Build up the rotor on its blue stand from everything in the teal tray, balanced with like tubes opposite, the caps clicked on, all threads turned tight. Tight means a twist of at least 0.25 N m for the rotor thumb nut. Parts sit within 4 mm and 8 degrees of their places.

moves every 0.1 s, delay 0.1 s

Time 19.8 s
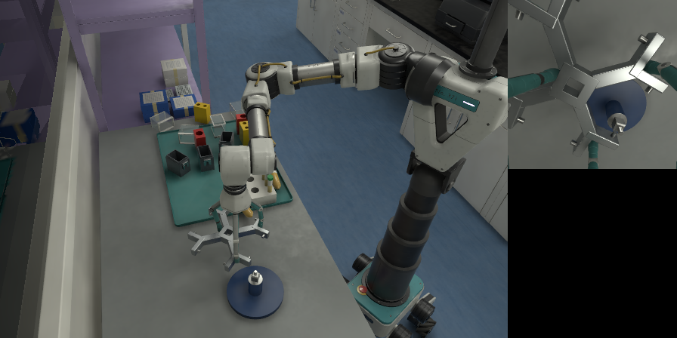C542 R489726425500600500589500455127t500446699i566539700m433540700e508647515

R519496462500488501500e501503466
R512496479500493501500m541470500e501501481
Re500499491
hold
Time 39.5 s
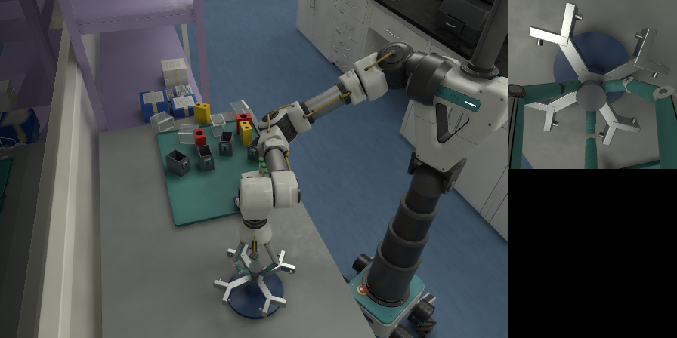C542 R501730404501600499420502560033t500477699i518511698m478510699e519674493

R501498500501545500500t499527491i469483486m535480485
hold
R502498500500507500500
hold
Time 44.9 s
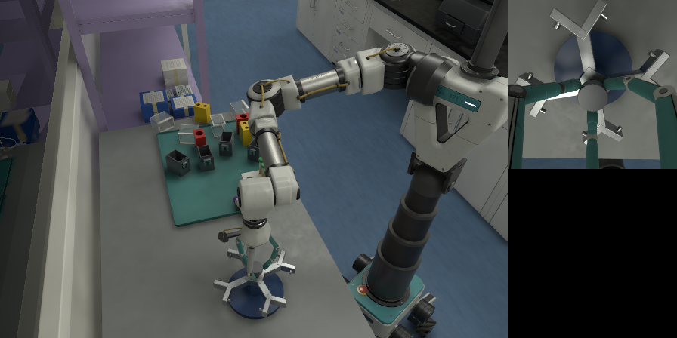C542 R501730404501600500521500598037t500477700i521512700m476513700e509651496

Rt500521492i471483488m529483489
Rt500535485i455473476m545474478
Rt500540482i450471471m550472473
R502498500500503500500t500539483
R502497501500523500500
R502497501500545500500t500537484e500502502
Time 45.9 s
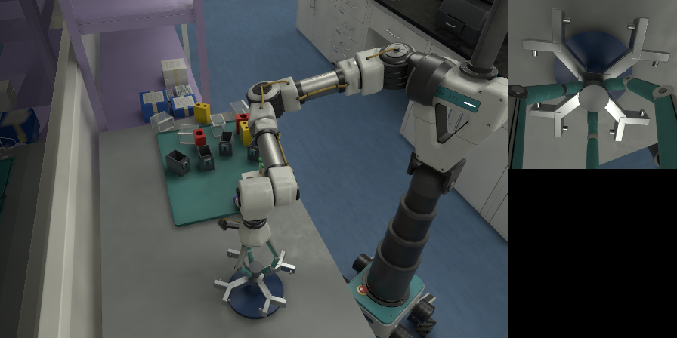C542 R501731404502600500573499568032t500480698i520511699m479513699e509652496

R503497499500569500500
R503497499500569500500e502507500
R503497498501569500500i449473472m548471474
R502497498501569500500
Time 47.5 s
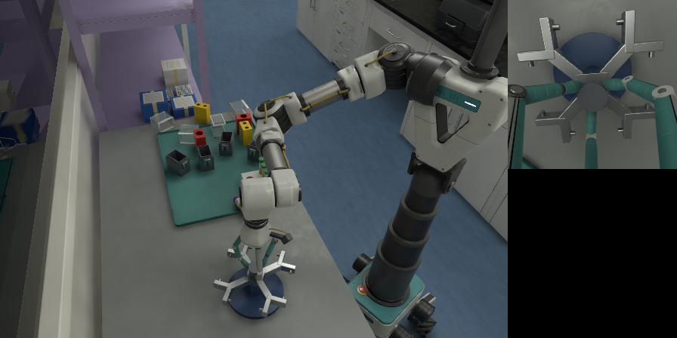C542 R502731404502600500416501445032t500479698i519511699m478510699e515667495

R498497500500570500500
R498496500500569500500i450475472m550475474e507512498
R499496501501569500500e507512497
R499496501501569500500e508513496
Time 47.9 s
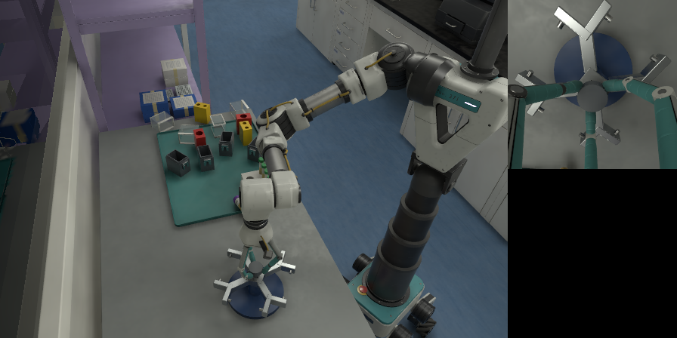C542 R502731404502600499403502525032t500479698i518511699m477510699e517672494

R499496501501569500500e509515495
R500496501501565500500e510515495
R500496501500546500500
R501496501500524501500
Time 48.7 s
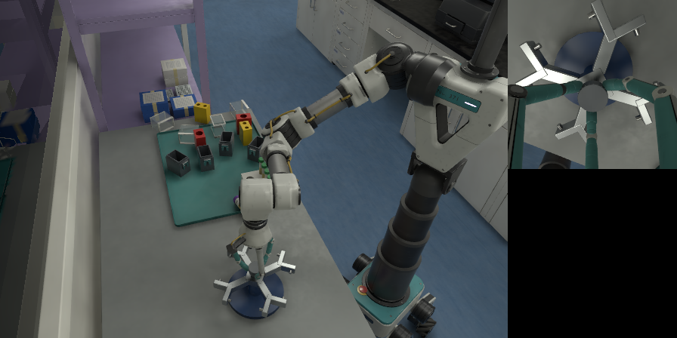C542 R501731404501600500472501596032t500479698i519511699m478511699e522679491

Rt500510497i486493496m514493496
Rt500499500i501500500m499500500
Rt500499500i501501500m499501500
Rt500499500i501501500m499501500
Rt500499500i501501500m499501500
Rt500497500i505503500m497502500
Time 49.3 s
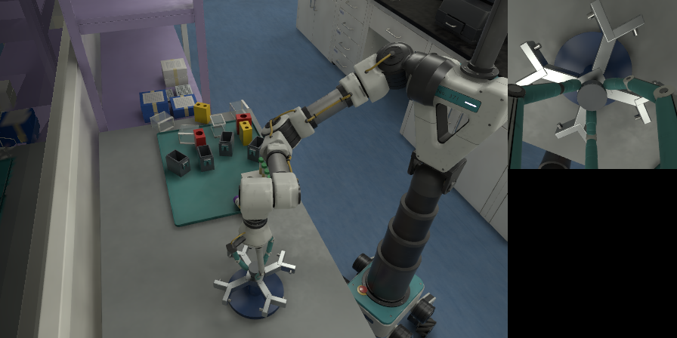C542 R501730404501600499472501596038t500476699i521512700m475512699e521679491

Rt500495500m497503500
Rm499502500
Rm501501500
R502499499500496500500t500499501
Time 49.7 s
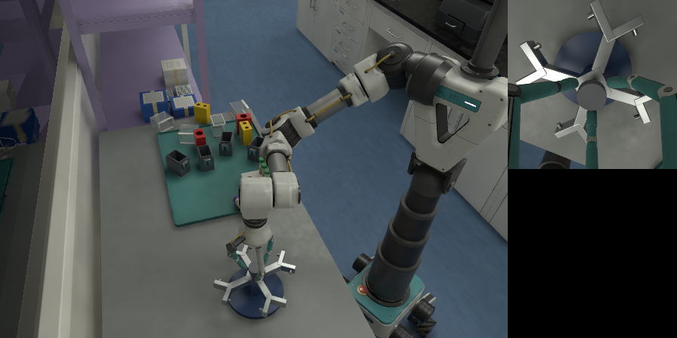C542 R501730404501600499472501596047t500471699i526514700m473515699e521679491

R502499500500477500500
R501499500500455500500
R501499500499439501500
R501499500499433500500e489482507
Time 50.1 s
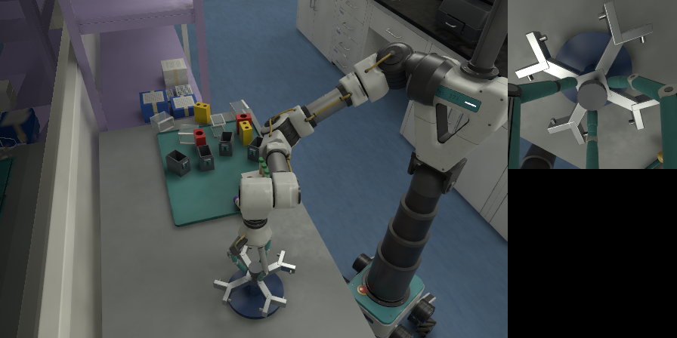C542 R501730404501600500451501587047t500470700i526515700m474515699e521677492

R502498500499432500500
R501498501499431500500
R502499500499431500500
R502499500499431501500
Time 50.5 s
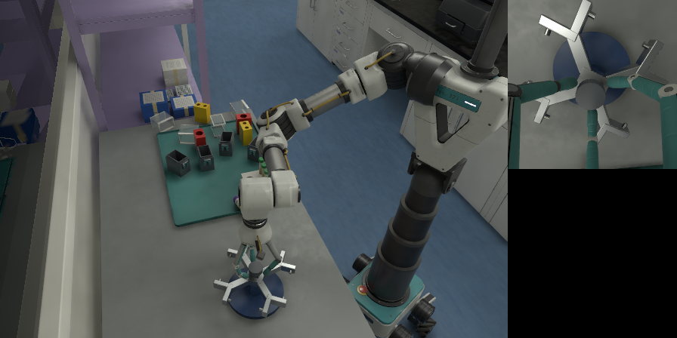C542 R501730404501600500403501524047t500470700i526515700m474515699e517671494

R501499500499431501500e492484503
R501498500499431500500
R501498500499431500500
R502499500500431500500
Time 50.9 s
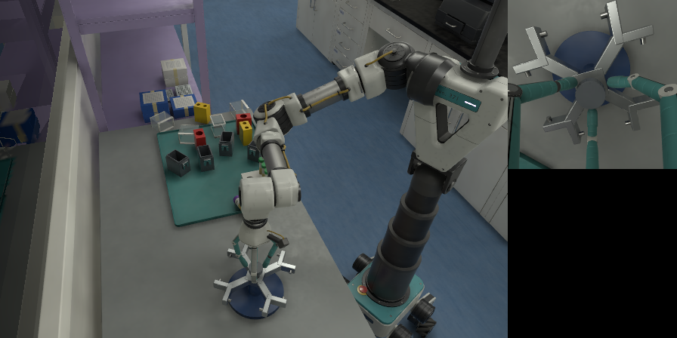C542 R501730404501600499417500445047t500470700i526515700m474515699e514666495

R502499500500431501500
R502498500499431501500
R501498500499432500500e494486502
R501499500499432500500
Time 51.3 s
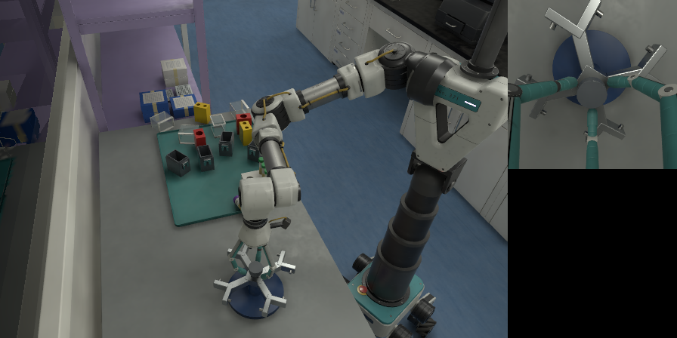C542 R501730404501600500485500401047t500470700i526515700m474515699e513663495

R501498500499431500500
R501499500499431501500
R502498500499431501500
R502499500499431501500
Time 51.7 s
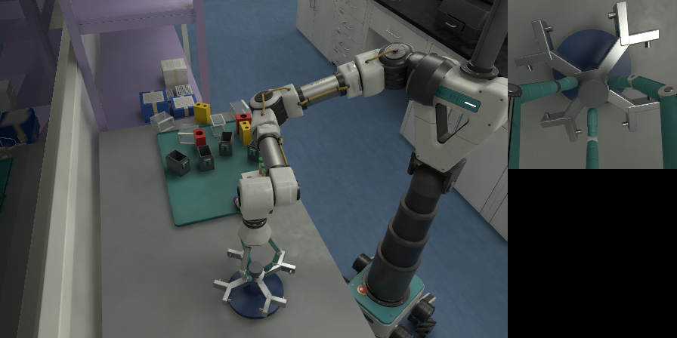C542 R501730404501600499562499422047t500470700i526515700m474515699e511658496

R502498500500431501500e497489500
R501499500500431501500
R501498500499431501500
R501499499499431500500
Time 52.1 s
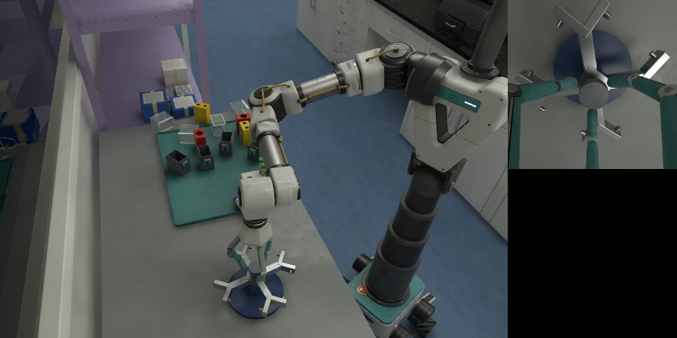C542 R501730404501600500600499493047t500470700i526515700m474515699e510655496

R502499500499431500500
R502498500499431501500e497490499
R502498500499431501500
R502498500499435501500
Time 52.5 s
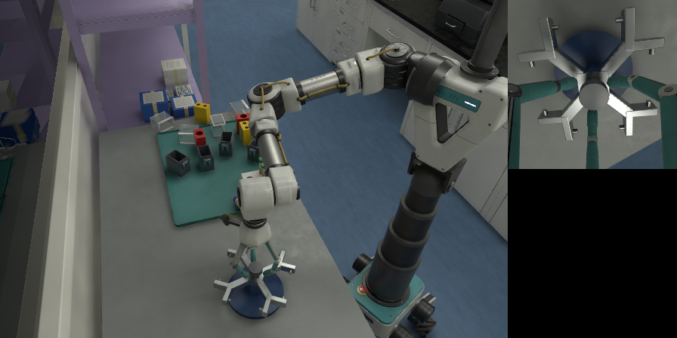C542 R501730404501600499573499569047t500470700i526515700m474515699e509652496

R501499500500454500500
hold
R501499500500493500500
Rt500504500i497499500m502499500
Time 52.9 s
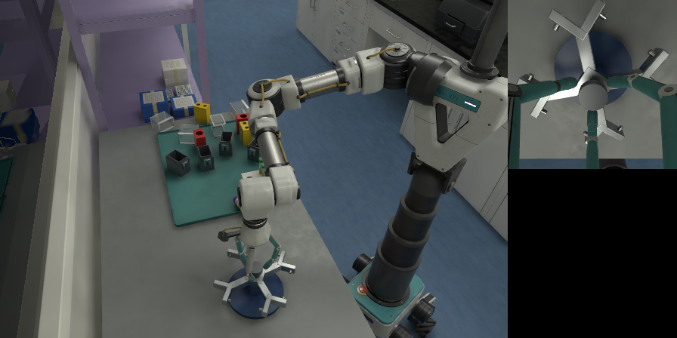C542 R501730404501600500521500598047t500470700i526515700m474515699e509650495

Rt500506500i495498500m504497500
Rt500506500
Rt500506500i496497500m504498500
Rt500506500i496497500m500500499
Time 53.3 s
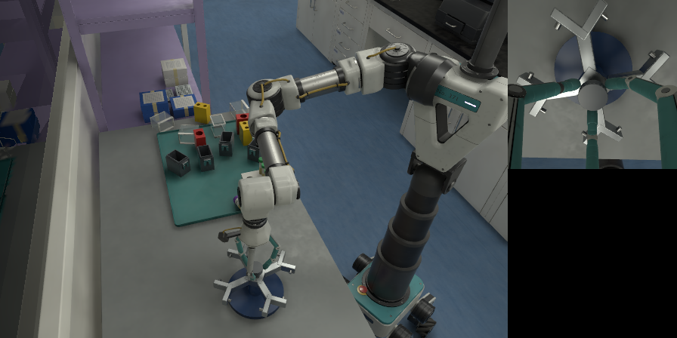C542 R501730404501600499520500598039t500476700i522513700m476514700e509650496

Rt500502499i499499499m502499499
Rt500516494i480489493m520488493
Rt500528489i466481485m536479486
R502499500500503500500t500529489i464480484m537478484
R502498501500523500500
R502498501501545500500
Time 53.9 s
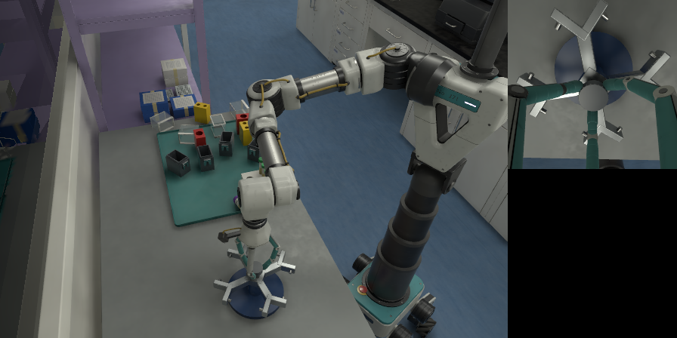C542 R501730404501600499521500598033t500479699i520511699m478513699e509650496

R502498501501561500500i464482484
R502498500501567500500t500532488i459481481m539474481e502507500
R502498500501569500500t500535485i454478476m544471477
R503498499500569500500t500539483i450476473m548469473
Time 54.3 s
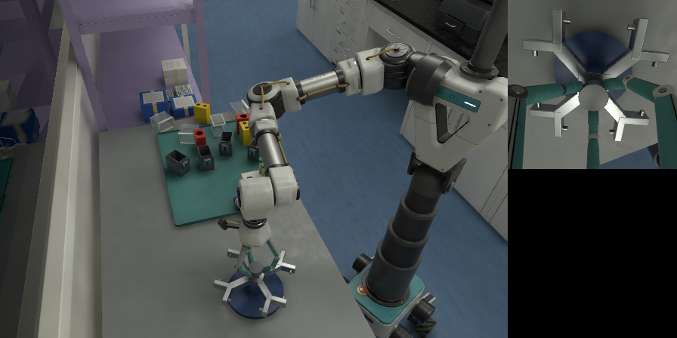C542 R501730404501600500573499568033t500480699i520510699m479514699e510653496

R503498499500569500500t500538483m548468473e502507500
R503498498500569500500i449476472
R503498498501569500500i449477473
R503498497501569500500
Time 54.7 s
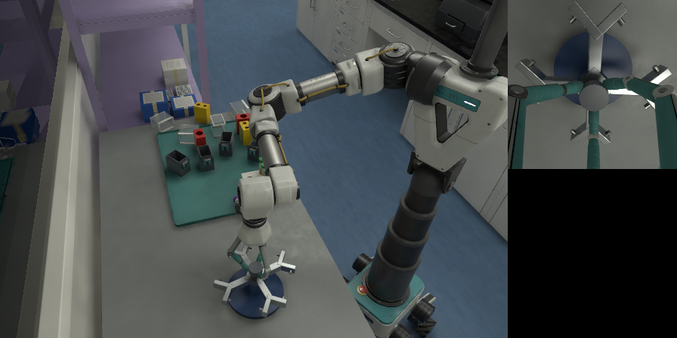C542 R501730405501600499600499492032t500481698i520510699m479514699e510655496

R502498497500569500500
R502497496500569500500t500537484i448478472m546467473e502508499
R501497496500569500500
R501497496500569500500
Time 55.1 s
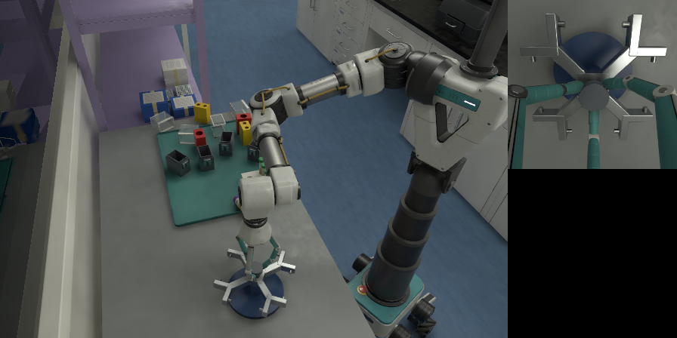C542 R501730405501600500561499421032t500480698i520510699m479514699e511659496

R500497496500569500500
R499497496500569500500i448479473m546467474
R499497496500569500500e504509498
R498497497501569500500
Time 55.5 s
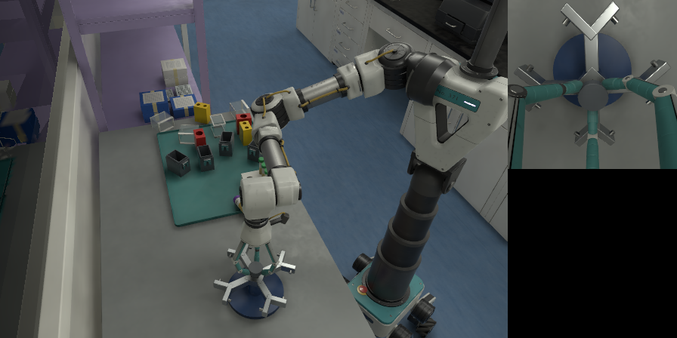C542 R502731405501600500484500401032t500479698i520510699m479513698e513663496

R498497498501569500500i449481473m547469474
R497497499500569500500
R497497499500569500500
R497497500500570500500i453476474m551474474e506512499
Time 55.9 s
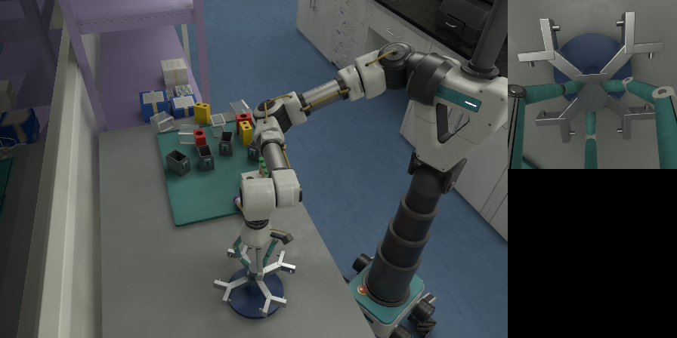C542 R502731404502600500416501445032t500479698i517513699m476509698e515667495

R497497501501570500500t500539484i456474475m553477474
R498497502501570500500i457473475m554479474
R499497503501569500500
R499497503501569500500i456472475m554478474e508514497
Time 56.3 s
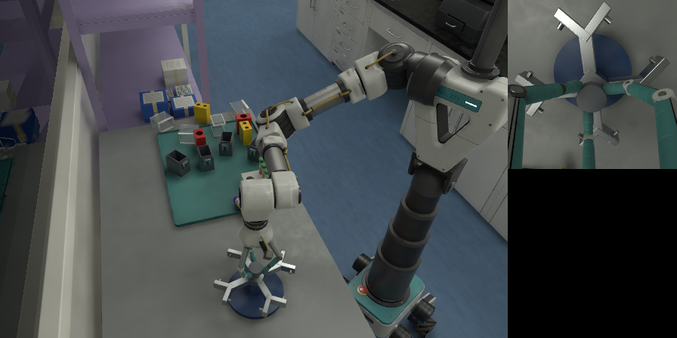C542 R502731403502600500403502525032t500479698i515514698m475508699e517671493

R500497502501569500500
R501497502501565500500
R501497502500546500500
R501497502500524501500i454474473m553476473
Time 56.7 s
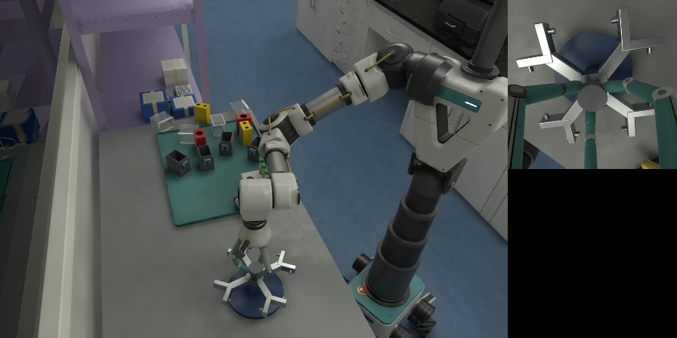C542 R501731404502600500452501588032t500479698i517512699m476510699e520677492

R501497501500508501500
R502497501
hold
Rt500529489i463479482m541481482
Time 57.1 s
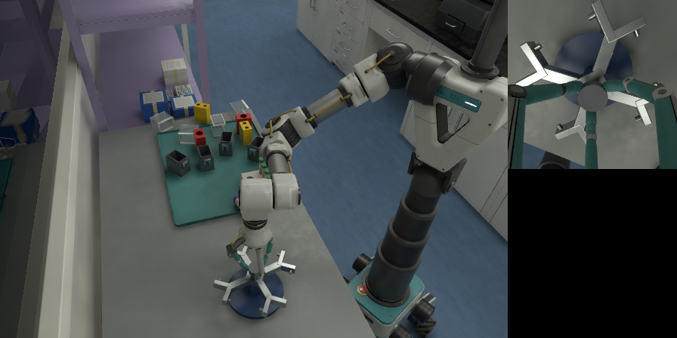C542 R501731404501600499472501596032t500479698i518512699m477511699e522679491

Rt500510497i487493496m515493496
Rt500499500i500501500m499500500
Rt500499500i501501500m499501500
Rt500499500i501501500m499501500
Rt500499500i501501500m499501500
Rt500497500i502502500m497502500
R501498500
Rm500501500
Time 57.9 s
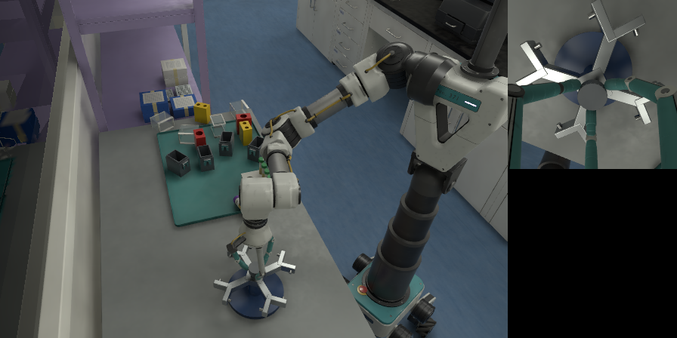C542 R501730404501600499471501596040t500475699i522514699m474513699e522679491

Rt500498500i503501500
R501499500500496500500
R502499500500477500500t500498501m501501500
R501499500500455500500t500498501i501500500e490486505
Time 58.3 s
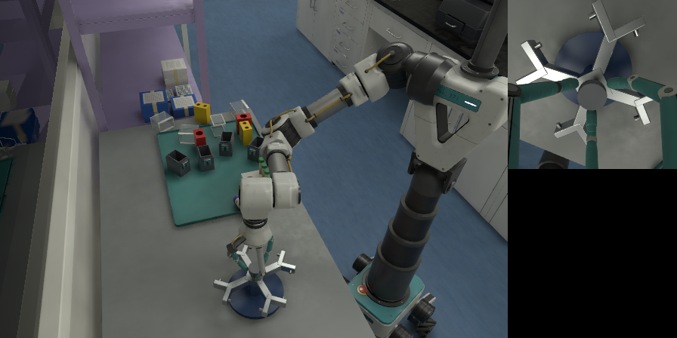C542 R501730404501600499469501595045t500472699i525515699m474514699e522679491

R501498500499439500500
R501498500499433500500
R502498500499432500500
R502498500499431501500e491483505
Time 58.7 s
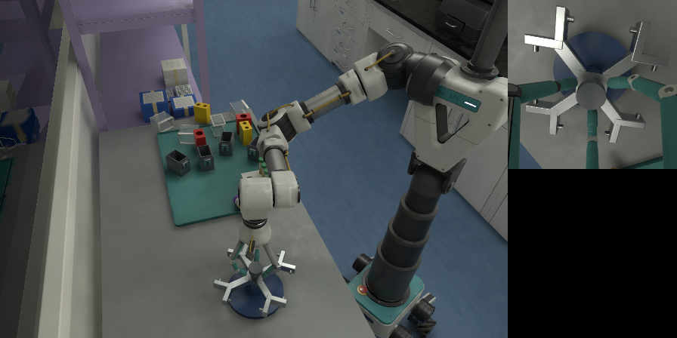C542 R501730404501600500415501552046t500470700i525515699m474515699e518674493

R502499500499431501500
R501499500499431501500
R501499501500432500500
R501498500499431500500
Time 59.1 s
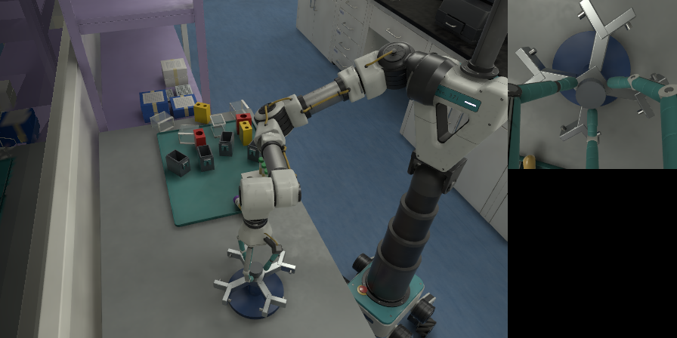C542 R501730404501600499404501472046t500470700i525515699m474515699e515668495

R501499500500431500500e493485503
R501499500499431500500
R502499500499432500500
R502498500499432500500
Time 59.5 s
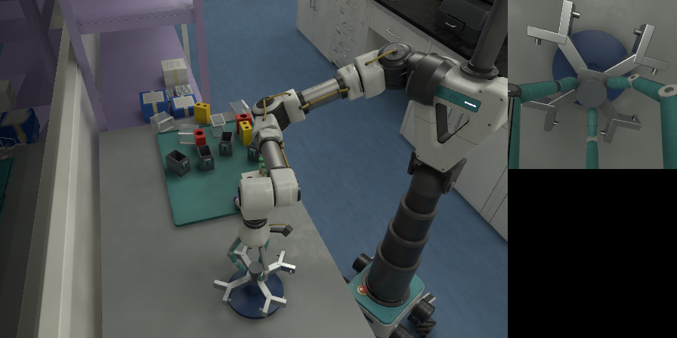C542 R501730404501600500455500411046t500470700i525515699m474515699e513664495

R502498500499431501500
R501498500499431501500
R501499500499431501500e496488501
R501499500500431501500
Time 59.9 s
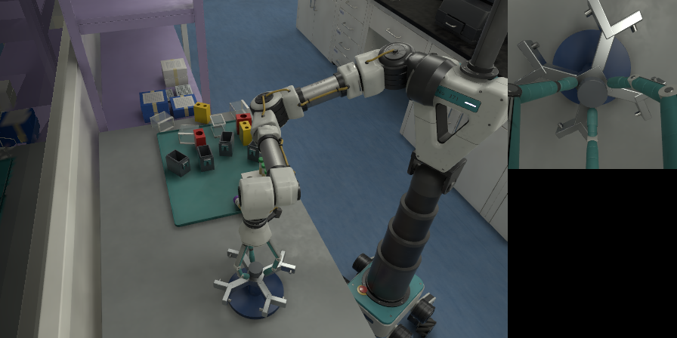C542 R501730404501600499535499407046t500470700i525515699m474515699e512660496

R502498500500431501500
R502499500500431500500
R501498500499431500500
R501499500499431500500
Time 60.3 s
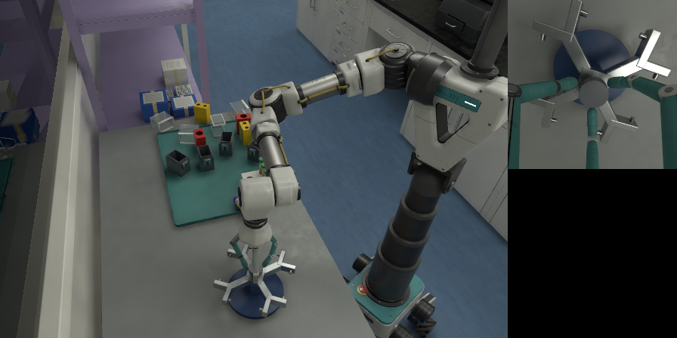C542 R501730404501600500593499463046t500470700i525515699m474515699e511656496

R502499500499431501500e497490501
R502498499499431501500
R502499500499431501500
R501498500499432500500
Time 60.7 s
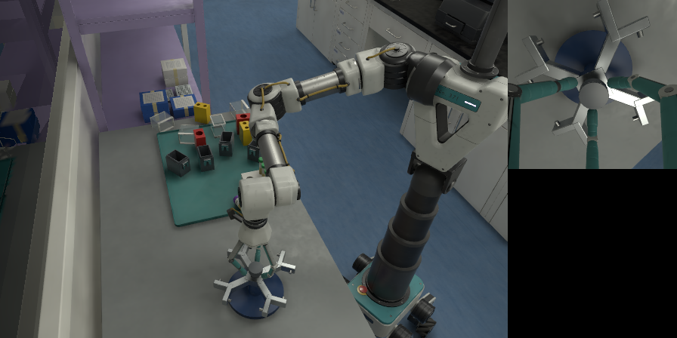C542 R501730404501600500590499544046t500470700i525515699m474515699e510653496

R501499500499432500500
R501498500499435501500e498492501
R502499500499454501500
R502498500500476501500
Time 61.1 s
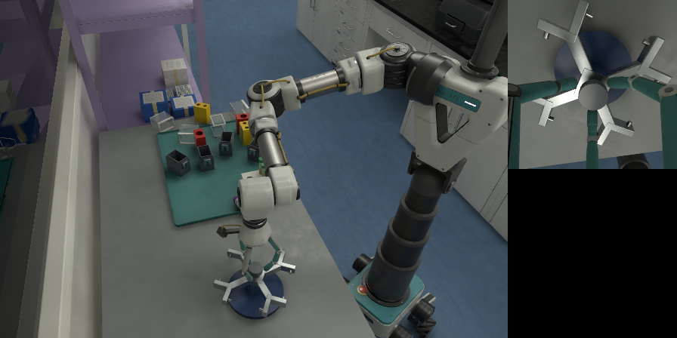C542 R501730404501600499532500595046t500470700i525515699m474515699e509651496

hold
Rt500503500i498498500m502499500
R501499500500500500500t500505500i496497500m504498500
Rt500505500
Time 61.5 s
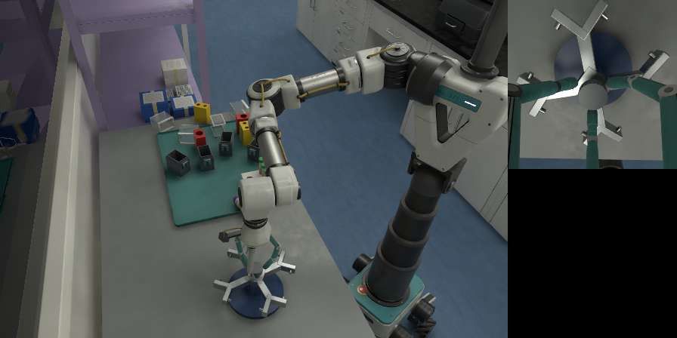C542 R501730404501600500520500598044t500472700i525514699m475514699e509650496

Rt500505500i496498500m504498500
Rt500505500i496498500m499500500
Rt500505500i499500500
Rt500514495i482490494m518489494
Rt500525490i468481486m535480486
R502499500500504500500m532482487
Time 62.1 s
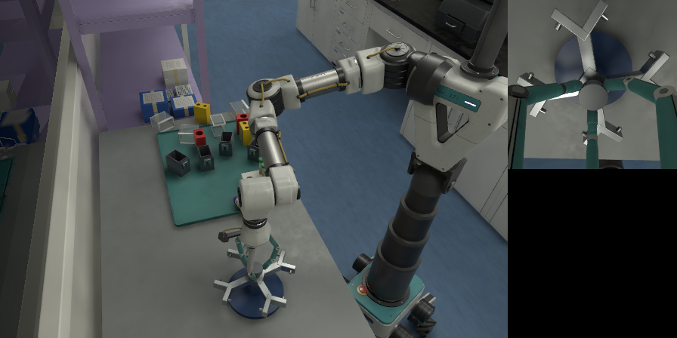C542 R501730404501600499520500598034t500479699i520512699m477513699e509650496

R502498500500523500500t500527490i465480484m536479485
R502498500500545500500
R502498500501561500500i464482484
R502498500501567500500m534478485e501505501
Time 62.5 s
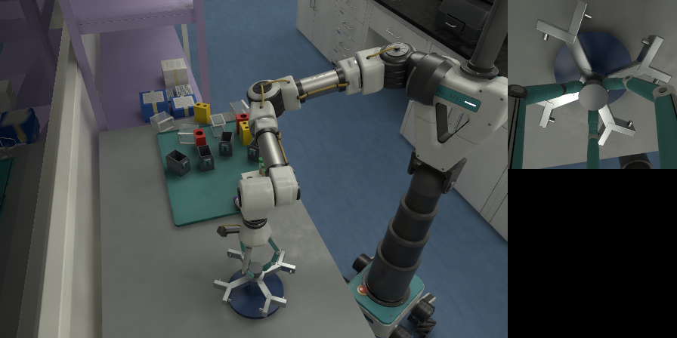C542 R501730404501600499550500587033t500480698i520510699m479514699e509651496

R502498500501568500500t500528489i461482482m536476483
R502498499500569500500t500532487i456479479m540473480
R502498499500569500500t500536485i452477475m545470476
R503498498500569500500t500537484i449476473m547469474
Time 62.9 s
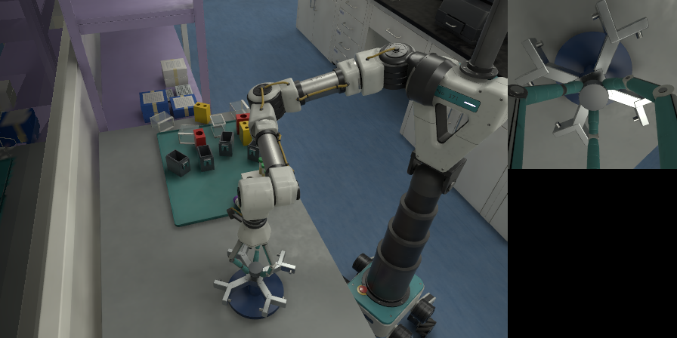C542 R501730404501600500597499523032t500480698i521510699m479514699e510653496

R503498498500569500500m546468474
R502498497500569500500i449476472e503509499
R502497497500569500500
R501497496501569500500
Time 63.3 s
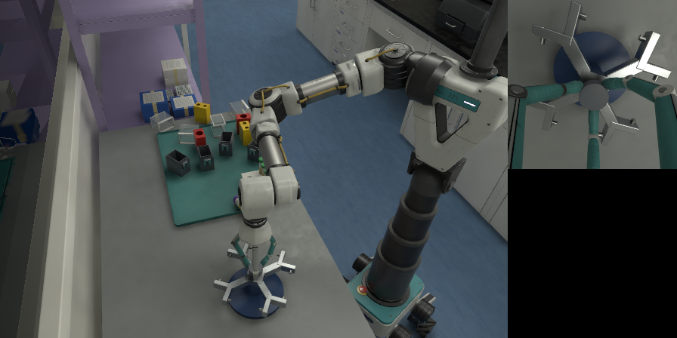C542 R501731405501600500583499444032t500480698i521510699m479514699e511657496

R501497496501569500500i448477472e503508498
R500497496500569500500e503508499
R500497497500569500500i448479472m544468475e503508500
R499497497500569500500
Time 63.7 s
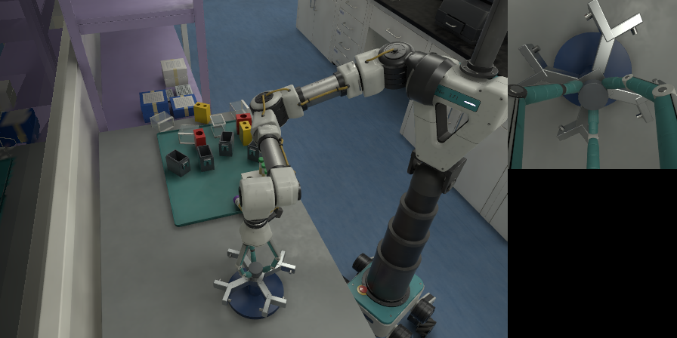C542 R502731405501600500514500401032t500479698i521509699m480513698e512660496

R499497497500569500500
R498497497500569500500i448480473
R498497498501569500500
R498497498501569500500e504510498
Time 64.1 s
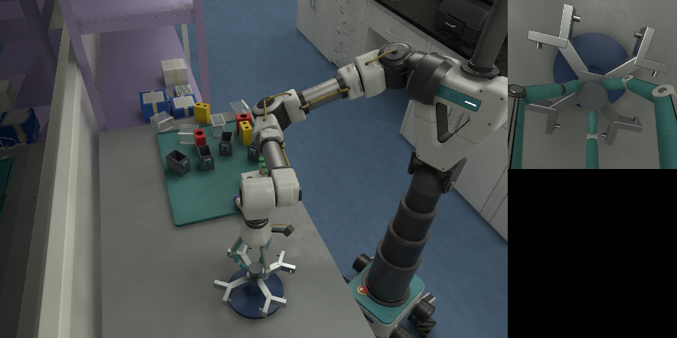C542 R502731404502600499437501422032t500479698i519509699m478512698e514664495

R498497499501570500500
R498497500500570500500i451479474m548471475
R498497501500570500500
R498497502501569500500i453477474m550473474
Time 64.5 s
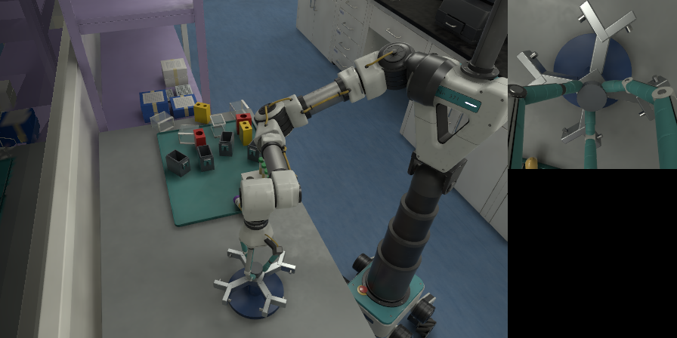C542 R502731403502600499400502494032t500479698i517511698m476510699e515668494

R499497502501569500500e507513497
R499497502501569500500
R500497502501569500500
R500497502501565500500
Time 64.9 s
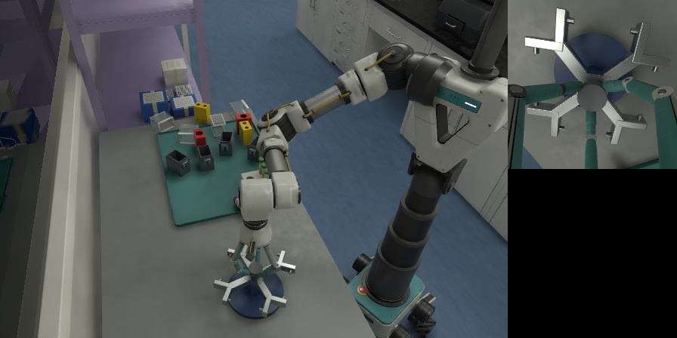C542 R501731403501600499428501569032t500479698i518511699m476511699e518674493

R501497502501546500500i453476474m550472474
R502497502500524500500
hold
R502497501
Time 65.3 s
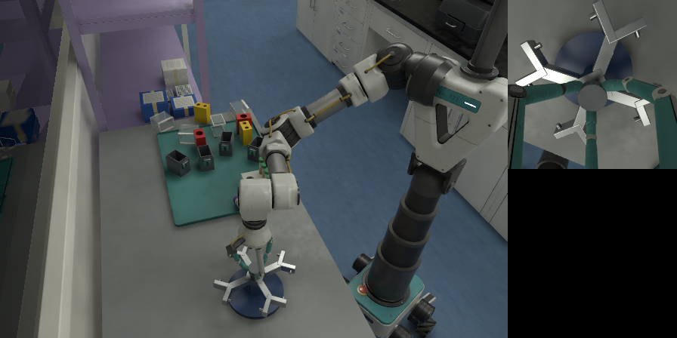C542 R501731404502600499471501596032t500479698i518510699m477512699e521678492

hold
R502498500500500500500
Rm550473473
hold
hold
R502498500500500500500
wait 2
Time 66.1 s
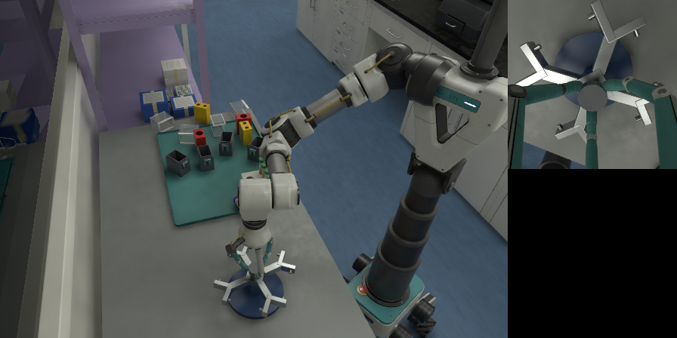C542 R501731404502600500472501596032t500480698i518511699m477512699e521678491

hold
Rt500535485i454476475m548474475
Rt500517494i477488491m525487491
Rt500499500i500500501m500500501
Ri501500500m499500500
Rt500499500i501501500m499501500
Rt500499500i501501500m499501500
Rt500497500i501501500m498501500
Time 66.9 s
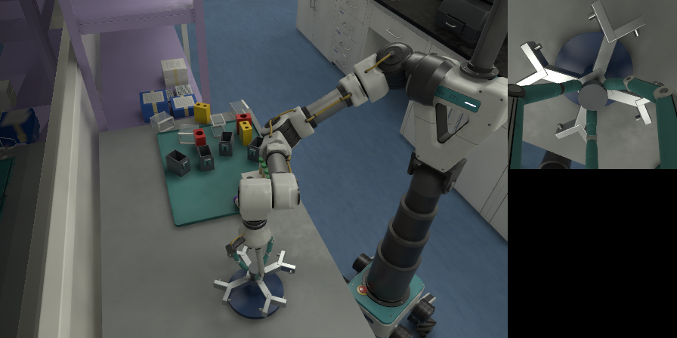C542 R501731404502600499472501596038t500477698i521512699m475514699e521678491

Ri502501500m498501500
R501499500
Rt500499500i502501500m501500500
Rt500498501i502501500
R501498500500485501500t500497501i502501500
R502497501500463501500t500497501i502501500
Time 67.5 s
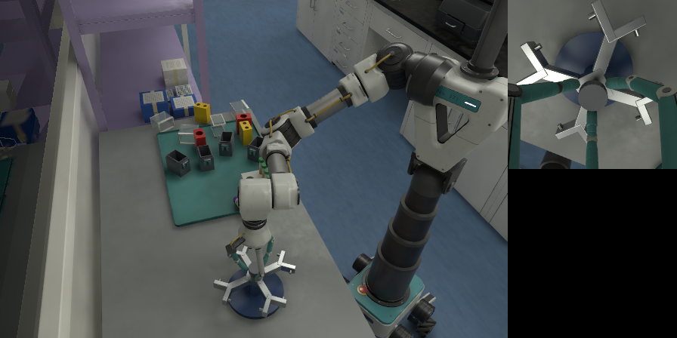C542 R501731404502600499472501596043t500473698i524514699m474514699e521678491

R502497501499443501500
R502497501499434500500m500501500
R501498500499432500500e489482507
R501499500499432500500
